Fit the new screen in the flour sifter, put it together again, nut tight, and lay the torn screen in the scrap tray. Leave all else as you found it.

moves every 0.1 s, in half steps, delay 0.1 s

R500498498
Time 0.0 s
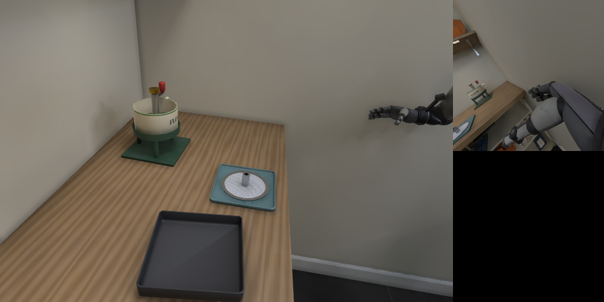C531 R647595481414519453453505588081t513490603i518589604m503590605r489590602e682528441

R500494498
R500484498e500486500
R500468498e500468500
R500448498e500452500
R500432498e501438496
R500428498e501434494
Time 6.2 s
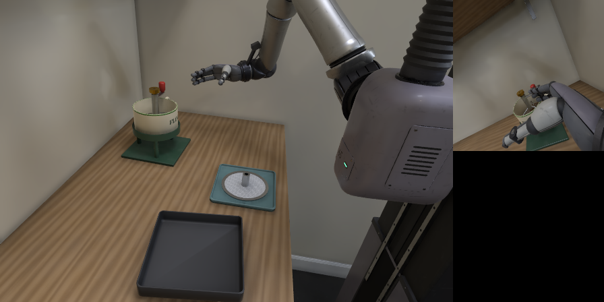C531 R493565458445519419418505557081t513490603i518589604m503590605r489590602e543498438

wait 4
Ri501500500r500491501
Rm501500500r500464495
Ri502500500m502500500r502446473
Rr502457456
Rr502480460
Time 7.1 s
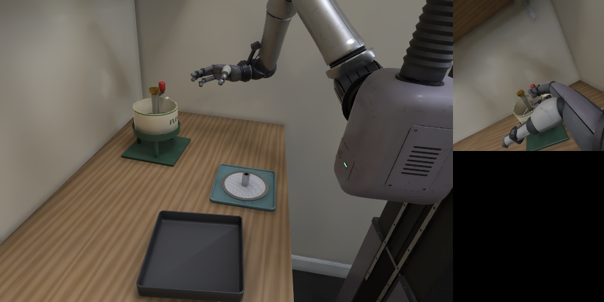C531 R493565458445519419418505557081t513490603i519589604m504590605r489553596e543498438

hold
hold
Rr500500498
R499500498
R494500499502502499500
R486504500505504497500e501498497
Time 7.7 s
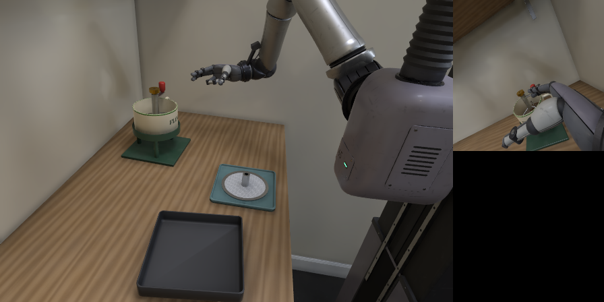C531 R493565458445519419418505557081t513489603i520589604m505590605r491534556e543498438

R473508503509506492500e503494493
R458510506514510488500e504492492
R447512511519514485500e504490488
R437512513523518480500e503486483
R429512516526522478500e504484481
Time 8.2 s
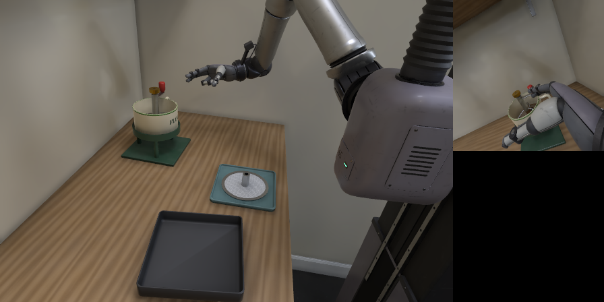C531 R487567459443526422421506560081t513489603i520589604m505590605r491534556e543498437

R423508518527526475500e506482477
R418504518528528474500e508482476
R418496518529532471500e510480472
R420486517530536470500e510478469
R425478514529540468500e511476466
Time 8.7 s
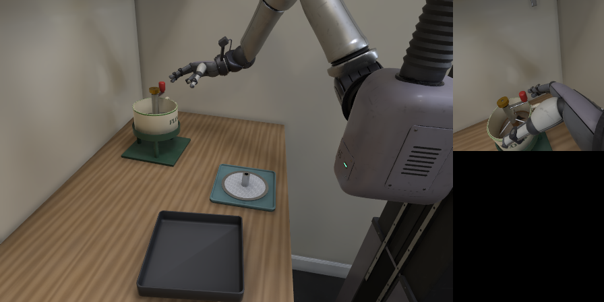C531 R474570463438545436430506572081t513489603i520589604m505590605r491534556e544494433

R433470508527542468500e513476465
R446464502524544467500e513476465
R457456497523544466500e513478462
R472452495524544464500e511480459
R486450497528542459500e504484452
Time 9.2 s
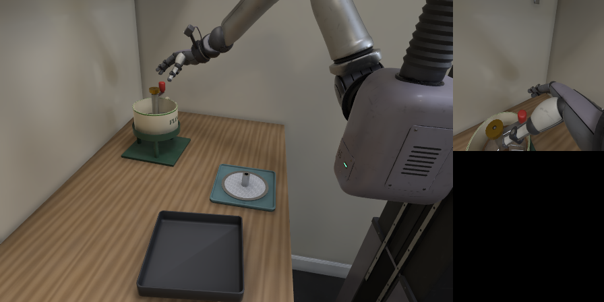C531 R460566466437570465455504589081t513489603i520589604m505590605r491534556e547490427

R503450501534538453500e494488444
R515456497535532445500e483494435
R524464486531524438500e474500428
R527470472524516436500e470508426
R526476456514508438500e470512431
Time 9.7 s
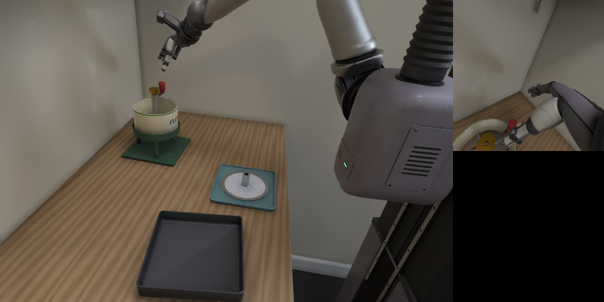C531 R460558468457590496478494597081t513489603i520589604m505590605r491534556e545488416

R524482446505500443500e472514437
R519486439499496452500e479514447
R514490442498494461500e483512456
R510494450496494472500e486510468
R507494467497494481500e491506479
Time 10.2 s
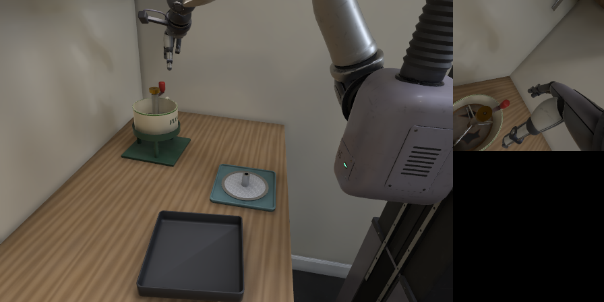C531 R465555459492600502478496597081t513489603i520589604m505590605r491534556e541490404

R506498479
R503498491
hold
hold
hold
hold
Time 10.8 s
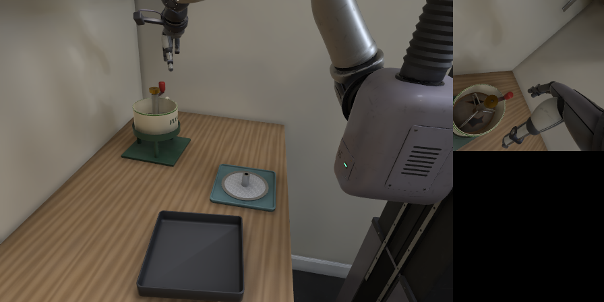C531 R466554455500600500475500597081t513489603i520589604m505590605r491534556e540491401

hold
R503496498
hold
R502496496
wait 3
R501500497500502500500t500501500i500499500m500499500
R498502497500508500500t500509501i500488501m500491500
R493508497500516500500t500511501i500485501m500488500
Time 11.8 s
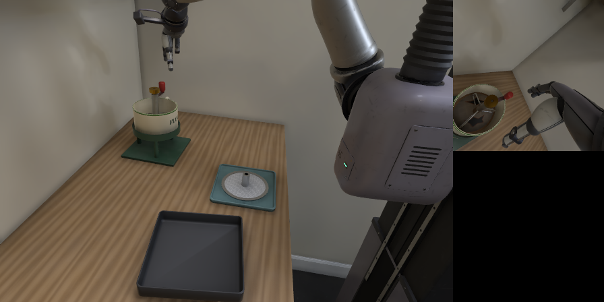C531 R466554454500600500476500597081t513490603i520588605m505589605r491534556e540491401

R487516494500528500500t500515501i500487500m500488500
R478524496500540500500t500513500i500489500m500488500
R469536494500554500500t500512500i500495500m500488500
R463542491500566500500t500506500i500495500m500495500
R460548491500572500500t500504500i500496500m500495500
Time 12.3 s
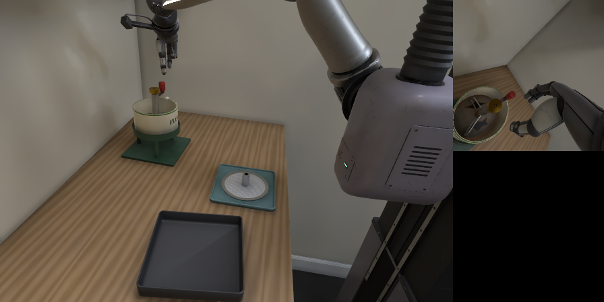C531 R463558454500600500498500600047t513510605i520569605m505569605r491534556e533496400

R460548491500572500500t500505500i500497500r500500499
R467546491500564500500t501518497i499491499m500491498r500500498
R476542492501556502500t500504500i500497500m500497500r500500499
R487540494501544502500t500496500i500501500m500501500
R495538496503536501500m500503501r500500501
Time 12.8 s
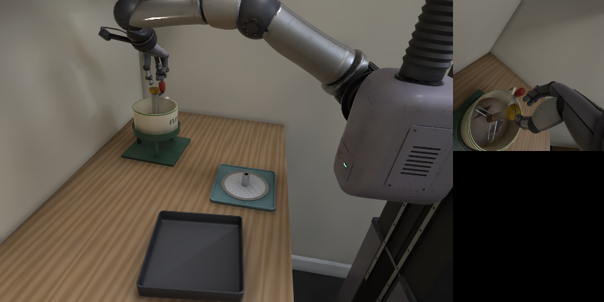C531 R456567453500600499541501591029t513521604i519562605m505563605r491534555e519514405

R499532496500526500500
R501526497500518500500
R502518499500512500500
R502510499500508500500
hold
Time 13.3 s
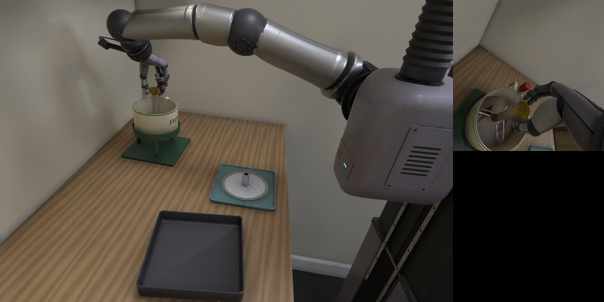C531 R455573453500600500555500584040t513513604i520565605m505566605r491534555e515524409

hold
hold
hold
Rt500505500i500496500m500496500
Ri500495500m500495500
Rt500505500m500495500
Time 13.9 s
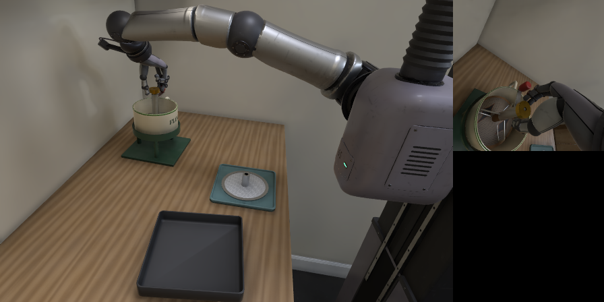C531 R455573453500600500556500583036t513515604i520563605m505564605r491534555e515525410

Rt500504500i500496500m500495500
Rt500504500i500496500m500495500
Ri500496500m500495500
Rt500504500i501500500m500499500
Rt500510498i500496499m500495498r500500499
Rt502521493i499490497m500490495r500500498
Rt503529488i498485495m499485493r500500497
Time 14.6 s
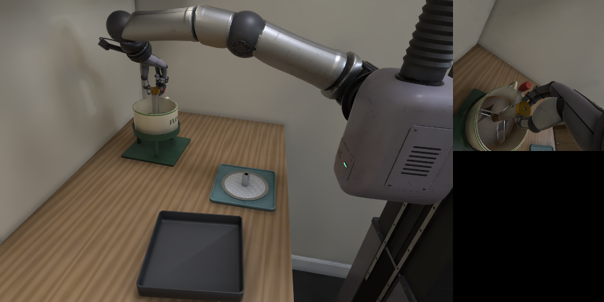C531 R455573453500600500556500583025t513521605i520558605m505558606r491534555e515525410

R503498498500498500500
R503498498500484500500t503528489i498485496m499484494r500500498
R503498498500468500500m500484494r500500498
R503498498500452500500t504528489r500500498
R503498498500440500500
R502498499500436500500m501486494r500500498
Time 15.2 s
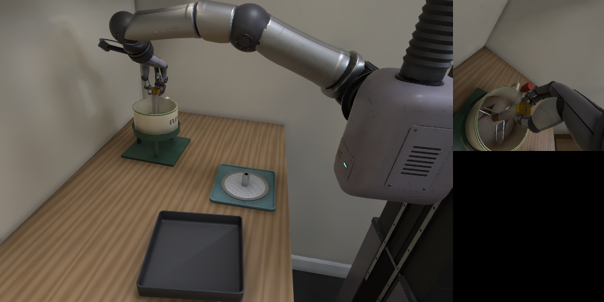C531 R455574453500600500545500589021t514522604i521556605m504556605r491534551e516520406

R502498499501432502500
R499498498503432501500t497528488i497485495r500501498
R497498499501432502500
R496498498500438500500t492528488m500489495r500501498
R496498498500450500500
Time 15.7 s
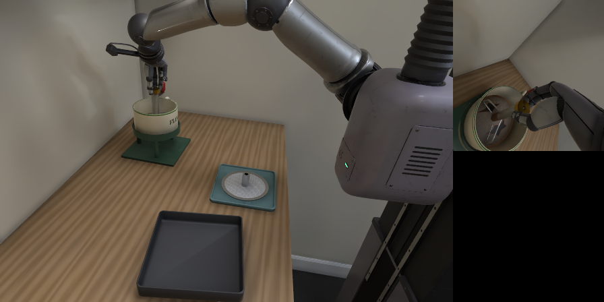C531 R456574453500600500504500600020t521523604i519557605m505554605r491534548e523509401

R496498498500466500500
Rt491528488i499484495r500501499
hold
hold
Rt501528489i498486496m500484494
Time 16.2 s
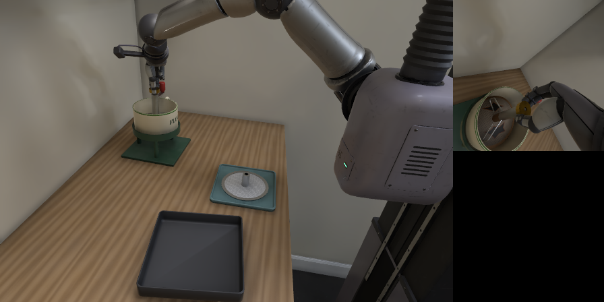C531 R455573453500600500481500598021t511523604i520556605m505557605r491536547e526504401

hold
R504498499500496500500t503525491i498488496m500486495
R504498499500472500500t503521493i499490497m500488495
R504498499500442500500t503519494i499492497m500489496e533462531
R506498501500404500500t503517495i499493498m500490497
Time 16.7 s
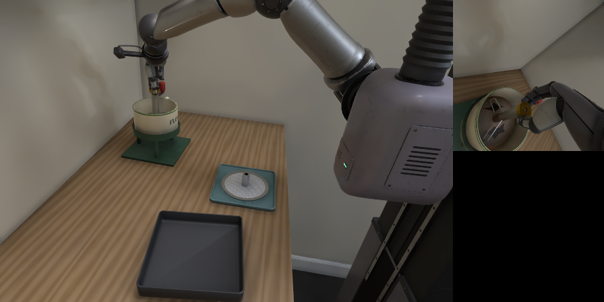C531 R455573453500600500480500598022t509522604i520556605m505557606r491536546e526504401

R504500499500376500500t502516496i498494498m500491497
R504500499500356500500t501515496m500492497
R503500498498346501500t499514496m500493497
R502500496498342501500i499494498
R501500494499340503500t499513497
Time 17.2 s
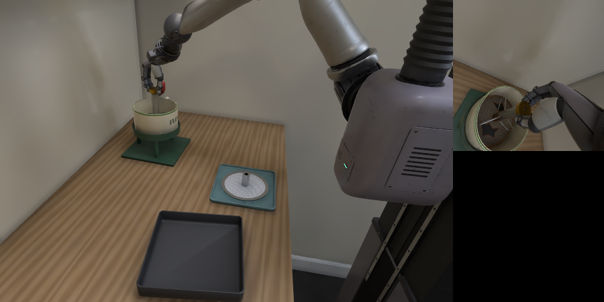C531 R455574453502600500417502556022t513522604i520557605m505557605r491536546e538495422

R501498497499340503500t500512497
R501496502498342504500i499494499m501492498
R502496503498342504500t503512497i499496499
R503496505496346505500t504513497i499497500
R502498503496362505500m500494499
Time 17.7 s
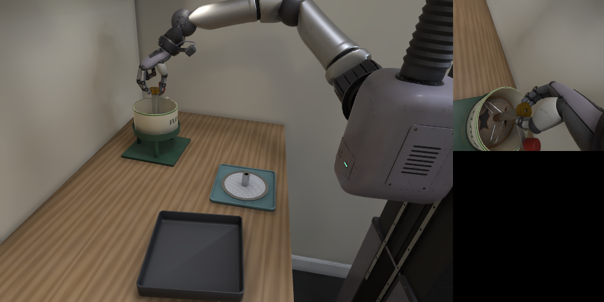C531 R455573452502600501410503457023t510520604i520555605m505556605r491536546e546516458

R503498501495386503500
R503500498495424503500
Rt498512497i499494498m500494498
R502500496498480501500
hold
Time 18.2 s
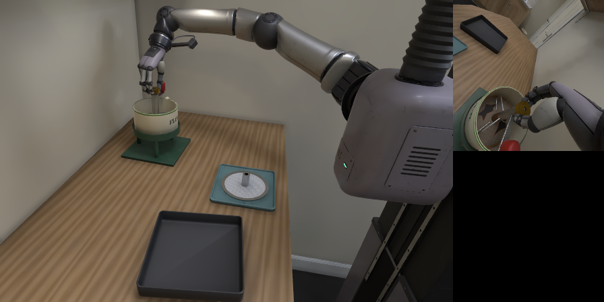C531 R455573453500600500456500410023t514521604i520557605m505556606r491536546e533529453

hold
hold
hold
R502498499500502500500t499509498i500496499m500496498
R502498499500508500500t500503500i500499500m500498500
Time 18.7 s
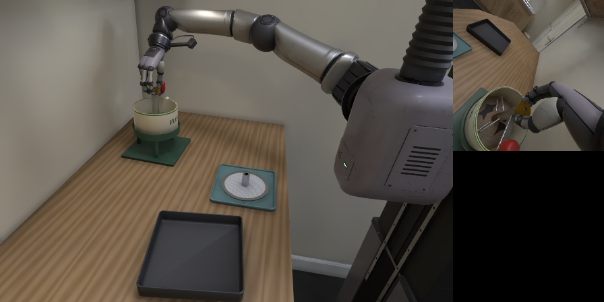C531 R455573453499600500461500408023t513521604i520557605m505556606r491536546e531530452

R502498499500532500500t500499500i500501500m500501500
R502500499500560500500t500498500i499502500m500502500
R502500499500596500500t500497500i499503500m500503500
R503500498500622500500t500496500i500504500m500504500
R504498495500640500500t500497500i500503500e585414515
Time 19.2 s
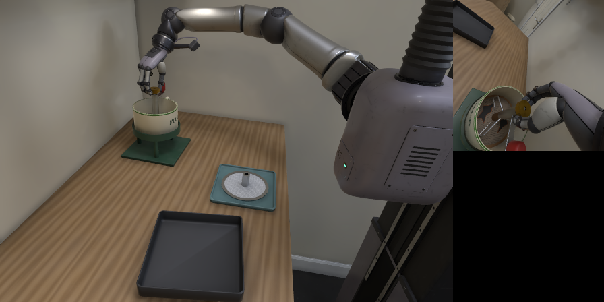C531 R455574453501600501434501425029t513518605i519560605m505559606r491536546e538525457

R503498491499648503500
R502498489498652504500m500502500r500499504
R501498494498654504500
R504494502499656506500r500499504
R503492508501656504500r500499505
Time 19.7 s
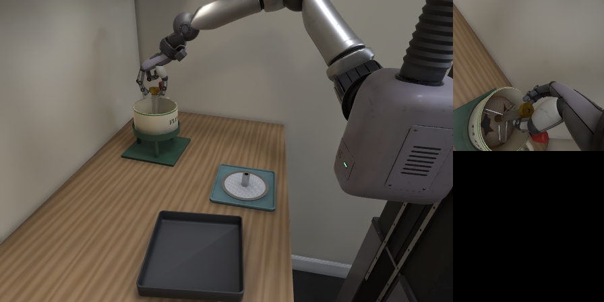C531 R455575451502600500400502502034t513516605i519562605m505563606r491535549e547504449

R501488509503656505500
R498490504505656504500r500499504
R496494498504656502500r500500502
R497498492504656502500e416584400
R497500488503654501500
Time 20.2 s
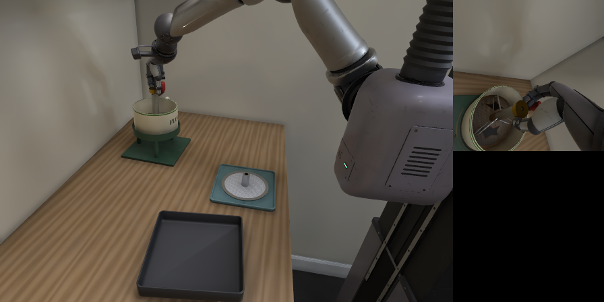C531 R456573454500600499459501591035t513515605i519562605m505563606r491534555e532498409

R498502487503650501500t500501500
R499504488500634500500
R501506487499610498500t500503499
R503506491499572498500
R504504492499540498500t500501500
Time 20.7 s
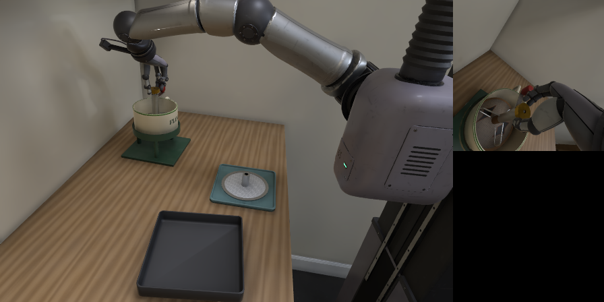C531 R455573453499600500546500589034t512516604i519562605m505563606r491534555e518517407

hold
hold
Rt500499500
hold
Rt500504500i500497500m500495499
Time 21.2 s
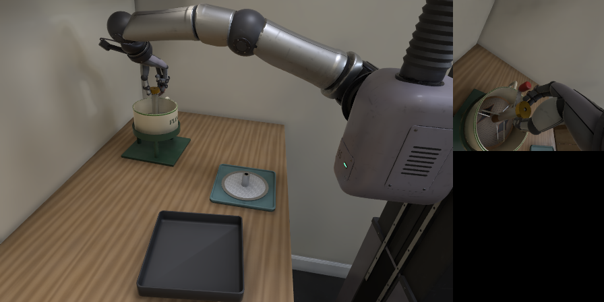C531 R455574453500600500556500583034t512516604i519562605m505563606r491534555e515524410

R502498496500498500500i500496500m500494499
R502498496500496500500t500505500i500496500m500494500
R502498496500494500500t500499500i500496500m500495500
R503498498500492500500i500496500m500498500
R502498499500490500500i500498500m500501500
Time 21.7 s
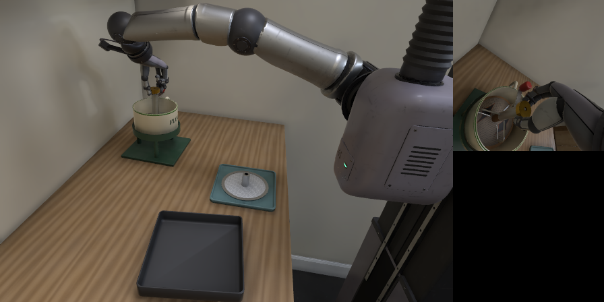C531 R455574453500600500554500584027t512518605i520558605m505557606r491534555e515524410

R501498497500486500500t501506499m500498499
R501498497500466500500t501511498i500497499m500495498r500500498
R501496497500440500500t501508499i500498499m500496499
R502496499500406500500t500508499i500496499m500496499r500500497
R503496498500378500500
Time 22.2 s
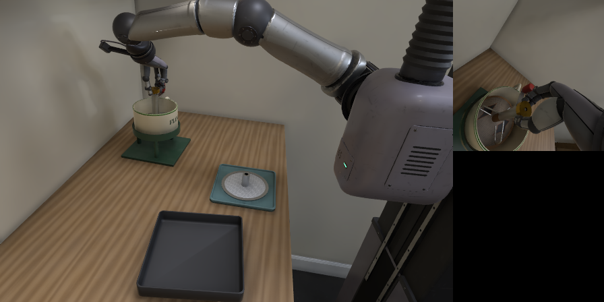C531 R455574453500600499536500593024t513520604i520557605m505556605r491534554e517518406

R503496498500360500500t500509498m500495498r500500498
R503496498501352502500t500511497i499495499r500500498e579398536
R503498498501350502500t500512497m500494498r500500498
R504498495501348502500t500513497i499494499r500500498
R504498495498348501500r500501498
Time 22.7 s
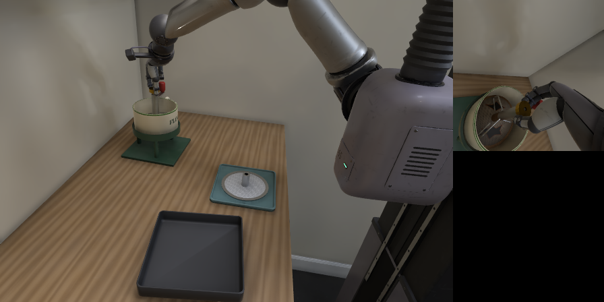C531 R455574453501600500449501586023t514520604i520557605m505555605r491534550e530499407

R503498493498348501500r500501498
R500498493498348501500
R500498493498348504500t498510498i499492498m500492498r500501498
R501496497498348504500
R504494502498348504500
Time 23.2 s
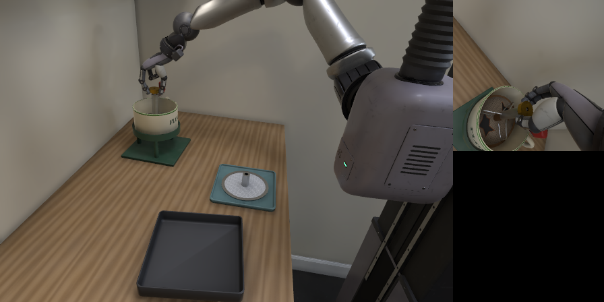C531 R455574452502600500400502502022t510522604i520556605m505557606r491535548e546501444

R503492505498350504500t504511497i499497499m500491496
R504494507497352502500
R505494504494368502500
R506496501492390503500t500513497m500493497r500501500
R504496499492426503500
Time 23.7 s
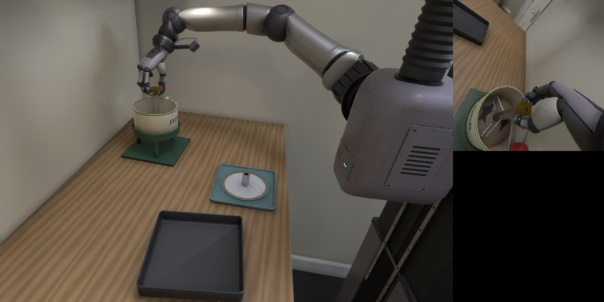C531 R455574453501600502440503420023t515520604i520556605m505556606r491536547e540524458

hold
hold
Rt497512497i499495498
hold
R503496498
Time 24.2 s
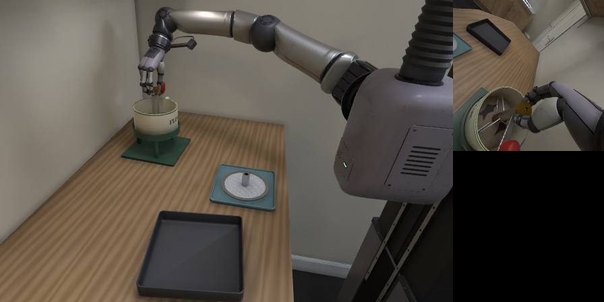C531 R455574453500600500461500408023t514521604i520556605m505556606r491537547e532530452

hold
hold
R503494498
R503492498
Rt497511497i500495499
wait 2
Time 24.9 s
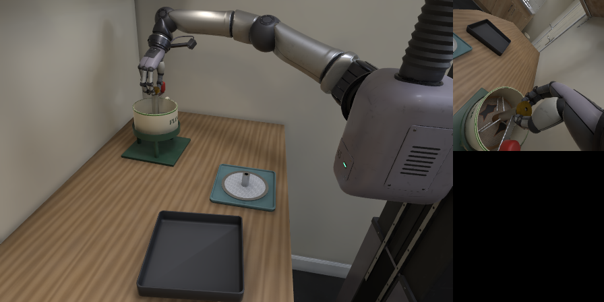C531 R455574453500600500461500408023t513521604i520556605m505557606r491537547e531530452

R503494498500502500500t499506499i499497500m500496499
R503494498500508500500t501500500i499500500m500499500
R503494498502530499500t501498500i499502500m500501500
R502496499502558499500t500497500i500503499m500502499
R503498501502594499500t500497500i500504500m500504500
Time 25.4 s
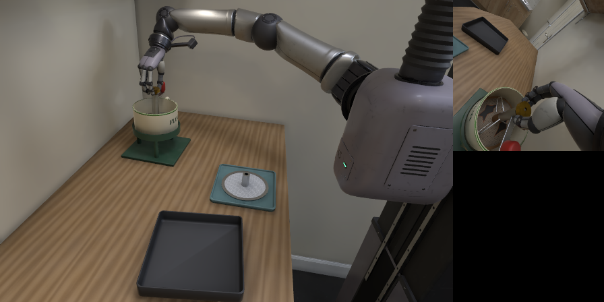C531 R455573453501600500454500411027t513519604i520558605m505558606r491537547e533529453

R503498498501624502500i500503500m500503500
R504498495499642503500m500502500e588416520
R503498491499650503500
R503498491498652504500
R501498494499652503500m500502500r500499504
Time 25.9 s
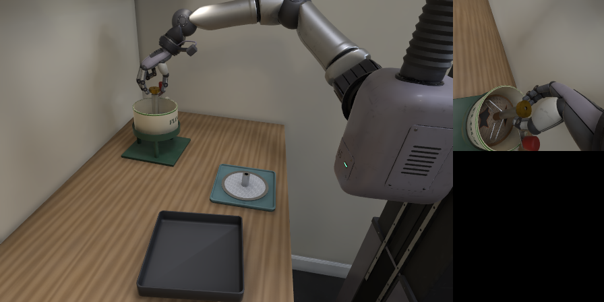C531 R455574453502600501407503464032t513517604i520562605m505561606r491537547e548516459

R502496503501654504500r500497505
R503492508503656505500i500501500m501501499r500498506
R500490507503656505500r500499504
R499490503505656504500r500500503
R496492498505656504500e415556355
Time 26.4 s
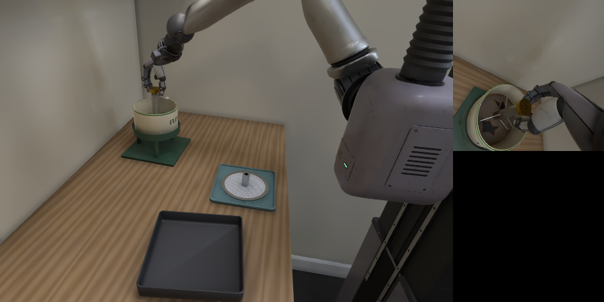C531 R456574453502600499426502567034t513516604i520563605m505563605r491534554e539494424

R496496493504656502500
R498500489503656501500r500500501
R499502488500652500500
R499504488500634500500
R501506487499610498500
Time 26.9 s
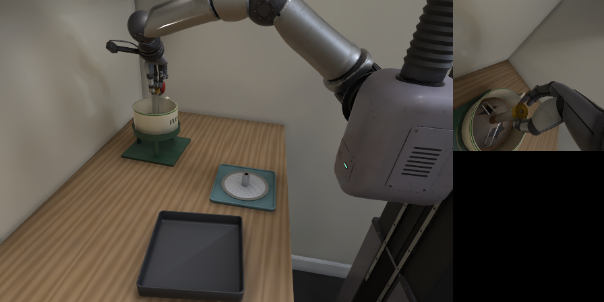C531 R456572454499600500509500600036t512515605i520563605m506563605r491534555e523508405

R503506491499572498500
hold
hold
hold
hold
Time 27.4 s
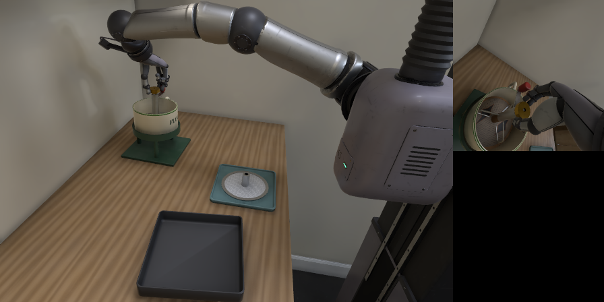C531 R455573453500600500555500583034t513516604i520563605m506563605r491534555e515523410

hold
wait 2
R502500496
hold
hold
Rt500505500i500496500m500496500
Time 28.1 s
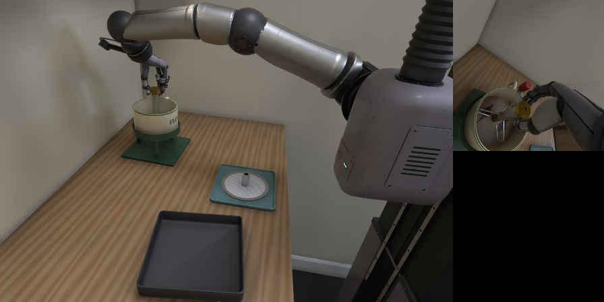C531 R455573453500600500555500583034t513516604i520563605m506563605r491534555e515524411

R502498499502496499500
Rt500505500i500496500m500496500
R502498499502494499500t500499500i500496500m500496500
R503498498500492500500t500499500i500496500m500496500
R503498498500486500500i500501500m500495500
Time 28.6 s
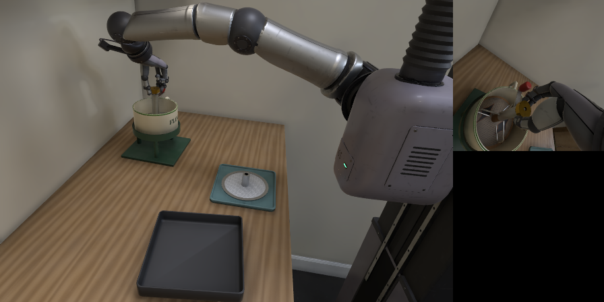C531 R455574453500600500554499584027t513519605i520558605m506558605r491534555e515523410

R502498496500464500500t500502500i500499500m499500500
R501498497500438500500t500507499i500498500m500499500r500500499
R501496497500406500500t500512498i500495499m500497499r500500497
R503496498500380500500t500509498e565392475
R503496498500362500500t500510498i499494499m500494498
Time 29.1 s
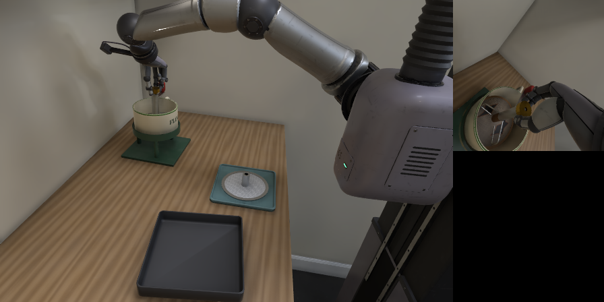C531 R455574453501600500522500598024t513520605i520557605m505556605r491534554e519515405

R503496498500352500500t500511498r500500498
R502498496498348501500t500513497i499494499m500494498r500500498
R504498495498348501500t500514496i499494498r500500498
R504498495498348501500r500500498
R503498493498348501500t499513497i499493498r500501498
